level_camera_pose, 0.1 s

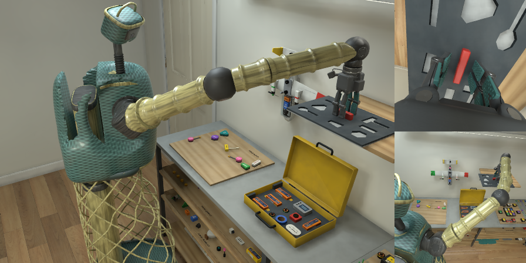R 540 580 1260, 0 100 -1, 87 0 50, 50. Base. Camera 1188, -1 46 89, 100 2 0
R635645565500600499587500550050 B500500500

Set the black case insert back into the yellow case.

R635646565500600500587500550050
